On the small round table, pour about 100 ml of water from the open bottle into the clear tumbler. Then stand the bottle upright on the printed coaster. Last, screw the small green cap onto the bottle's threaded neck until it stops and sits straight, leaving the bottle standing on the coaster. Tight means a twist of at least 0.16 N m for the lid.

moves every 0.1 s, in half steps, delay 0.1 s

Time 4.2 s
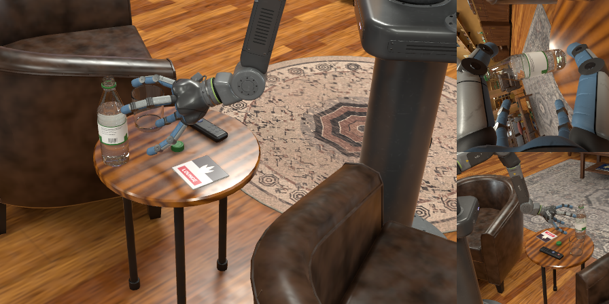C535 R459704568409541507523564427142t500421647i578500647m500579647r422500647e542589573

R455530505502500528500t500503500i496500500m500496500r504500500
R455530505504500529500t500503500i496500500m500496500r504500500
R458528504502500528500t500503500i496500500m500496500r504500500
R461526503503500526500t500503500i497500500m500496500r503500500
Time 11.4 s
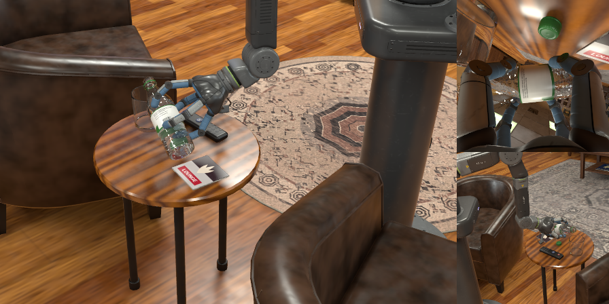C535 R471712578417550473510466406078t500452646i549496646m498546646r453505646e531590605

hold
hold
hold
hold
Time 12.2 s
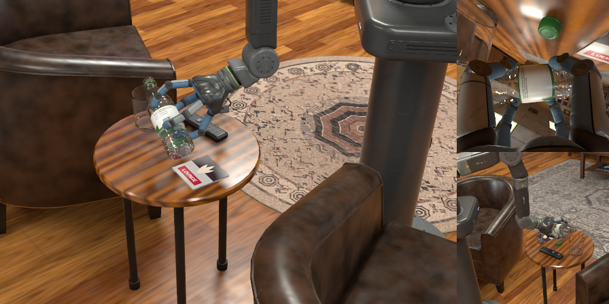C535 R471712578417550473510466406078t500452646i549496646m498546646r453505646e531590605

hold
hold
hold
hold
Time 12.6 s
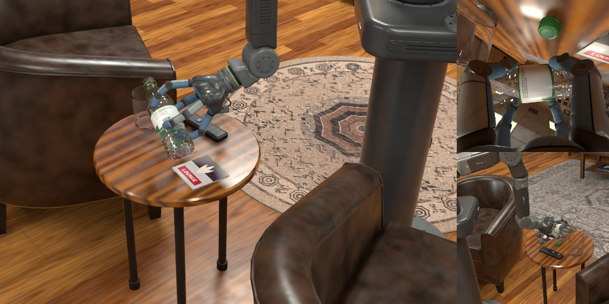C535 R471712578417550473510466406078t500452646i549496646m498546646r453505646e531590605

hold
hold
hold
hold
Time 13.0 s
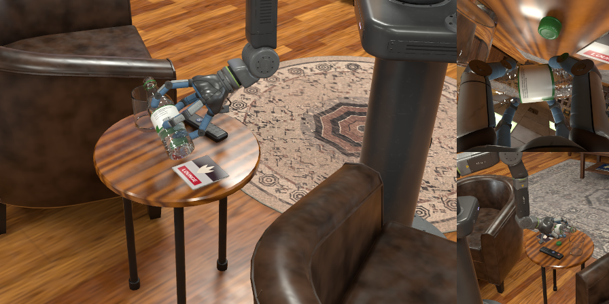C535 R471712578417550473510466406078t500452646i549496646m498546646r453505646e531590605

hold
hold
hold
hold
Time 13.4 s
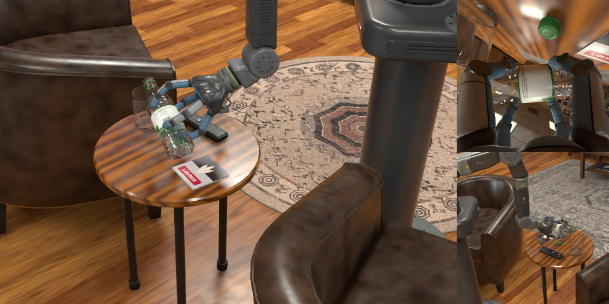C535 R471712578417550473510466406078t500452646i549496646m498546646r453505646e531590605

hold
hold
hold
hold
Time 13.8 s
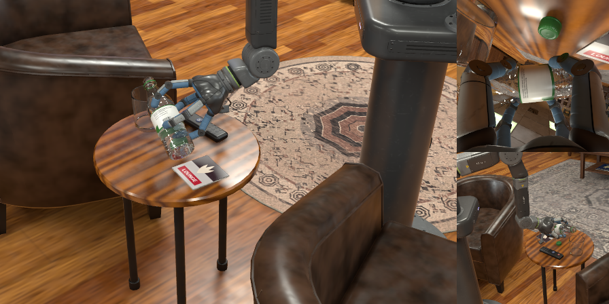C535 R471712578417550473510466406078t500452646i549496646m498546646r453505646e531590605

hold
hold
hold
hold
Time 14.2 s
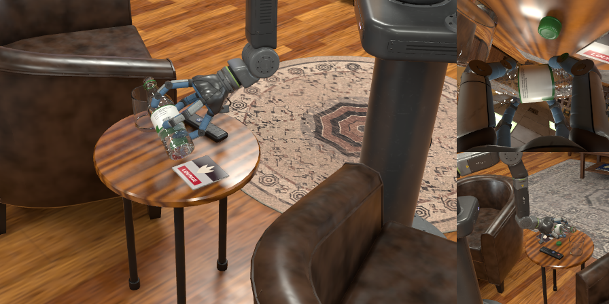C535 R471712578417550473510466406078t500452646i549496646m498546646r453505646e531590605

hold
hold
hold
hold
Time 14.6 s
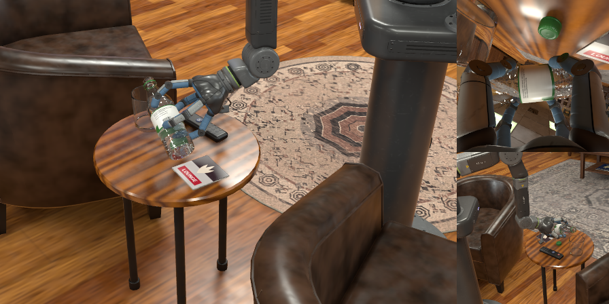C535 R471712578417550473510466406078t500452646i549496646m498546646r453505646e531590605

hold
hold
hold
hold
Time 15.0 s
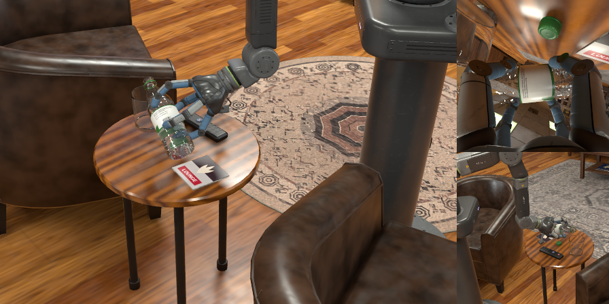C535 R471712578417550473510466406078t500452646i549496646m498546646r453505646e531590605

hold
R500498500498500499500
R500496500496500498500
R501494498493502496500
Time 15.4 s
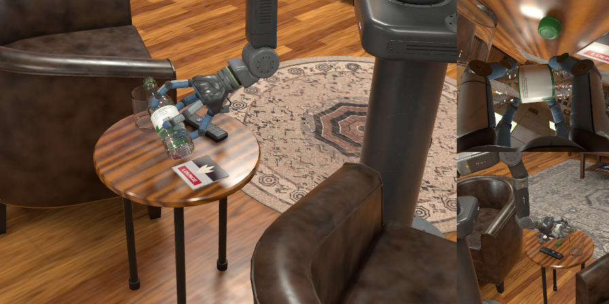C535 R471712578417550473510466406078t500452646i549496646m498546646r453505646e531590605

R501494498488502496500
R501494498485502495500
R501494498483502494500
R501492498484502492500
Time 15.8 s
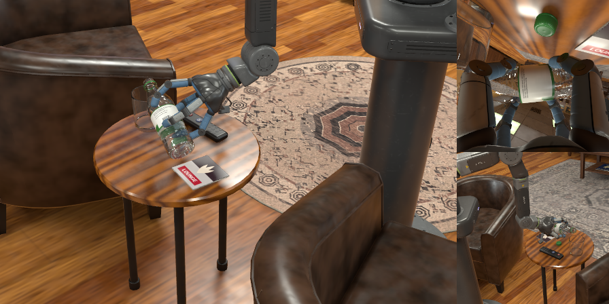C535 R471711577418550471508461408078t500452646i549496646m498546646r453505646e530589607

R501490498484502492500
R501490498482500491500
R500490500482500491500
R500488500483500494500
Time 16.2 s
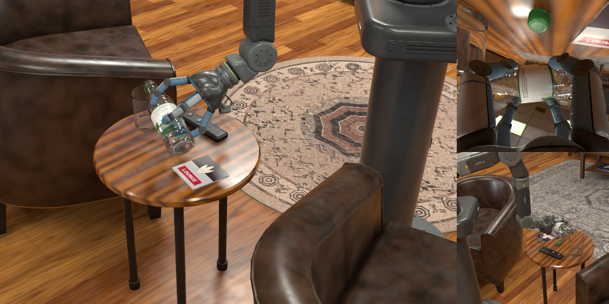C535 R472710577420551467506452412078t500452646i549496646m498546646r453505646e530588610

R500488500483500494500
R500490500
R500492500491500496500
hold
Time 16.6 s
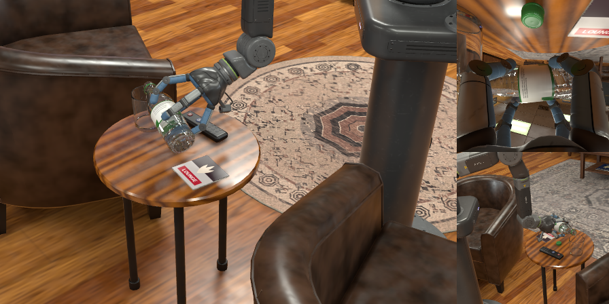C535 R471709577422550463504445417078t500452646i549496646m498546646r453505646e530587615

hold
hold
hold
hold
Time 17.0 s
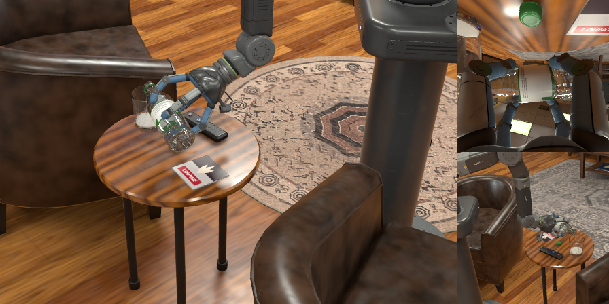C535 R471708577422551463503444417078t500452646i549496646m498546646r453505646e531587615

hold
hold
hold
hold
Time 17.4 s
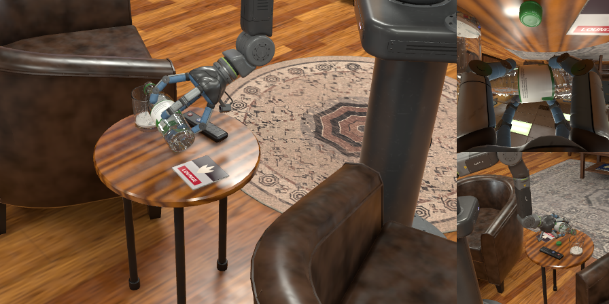C535 R471708577422551463503444417078t500452646i549496646m498546646r453505646e531587615

hold
hold
hold
hold
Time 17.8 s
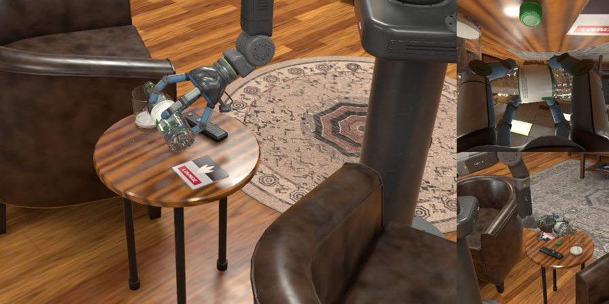C535 R471708577422551463503444417078t500452646i549496646m498546646r453505646e531587615

hold
hold
hold
hold
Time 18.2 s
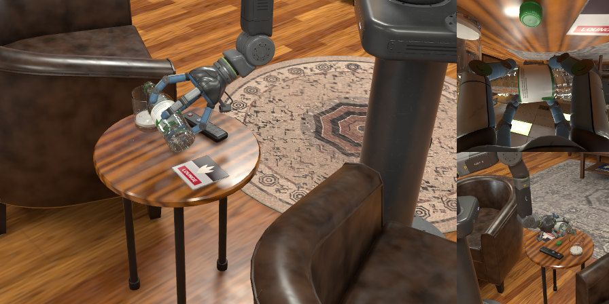C535 R471708577422551463503444417078t500452646i549496646m498546646r453505646e531587615

hold
hold
hold
hold
